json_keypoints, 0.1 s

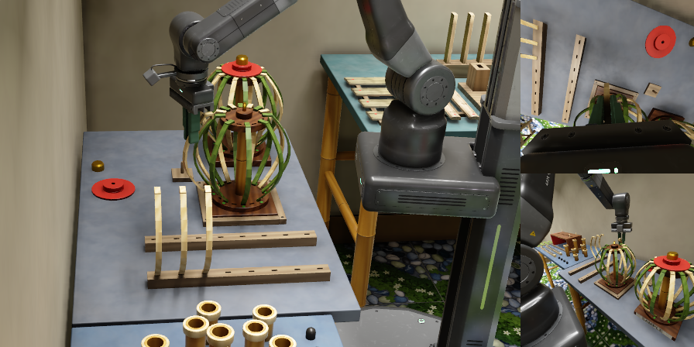R 552 156 960, -2 0 -100, 55 -84 -1, 10. Base. Camera 410 1807 1742, 0 -89 -46, -100 -2 5
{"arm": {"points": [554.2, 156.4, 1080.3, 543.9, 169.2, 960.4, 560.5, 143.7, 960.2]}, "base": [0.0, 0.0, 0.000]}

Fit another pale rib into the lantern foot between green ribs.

{"arm": {"points": [551.5, 154.8, 1079.9, 544.0, 163.4, 960.0, 555.1, 146.3, 959.8]}, "base": [0.2, 0.2, 0.000]}
